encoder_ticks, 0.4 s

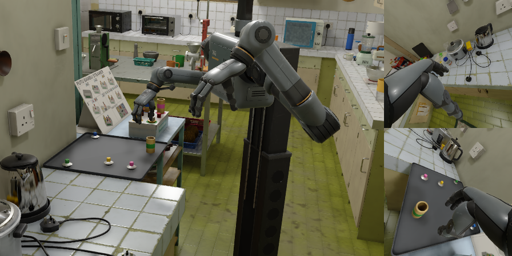R joints -45 31 22 140 58 -65 -26, 311 -387 142, 1 0 -100, 92 39 0, 56, tips 16 10 123, 27 83 125, 6 83 125, -13 40 66. L joints -13 63 55 131 81 -102 16, 382 471 457, 0 0 -100, -100 0 0, 96, tips 17 13 122, 29 -106 123, 6 -107 125, -18 -107 121. Torso joints 799. Base. Camera 879 1476 791, -38 -87 -33, -92 38 5
1533,2402,2301,3645,2708,1312,1756,56,16,10,123,27,83,125,6,83,125,-13,40,66,1895,2769,2676,3536,2972,890,2229,96,17,13,122,29,-106,123,6,-107,125,-18,-107,121,799,0,0,2048

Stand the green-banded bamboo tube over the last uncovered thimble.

1526,2411,2189,3650,2677,1344,1680,57,16,10,123,27,83,125,6,83,125,-13,40,67,1895,2769,2676,3536,2972,890,2229,96,17,13,122,29,-106,123,6,-107,125,-18,-107,121,799,0,0,2048
